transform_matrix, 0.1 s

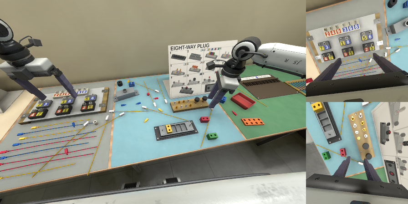R 458 -341 85, -1 0 -100, 93 -37 -1, 54. L 510 390 147, 0 0 -100, 0 -100 0, 128. Base. Head -6 50. Camera 147 -8 485, 64 -6 -76, -10 -100 0
right matrix: 0.371 0.929 -0.009 0.458 0.929 -0.371 0.004 -0.341 0.000 -0.010 -1.000 0.085; gripper: 0.054
left matrix: 1.000 0.000 0.000 0.510 0.000 -1.000 0.000 0.390 0.000 0.000 -1.000 0.147; gripper: 0.128
base: 0.000 0.000 0.000
head: -0.100 0.870

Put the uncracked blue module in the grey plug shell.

right matrix: 0.451 0.893 0.000 0.481 0.893 -0.451 0.000 -0.393 0.000 0.000 -1.000 0.085
head: -0.098 0.870
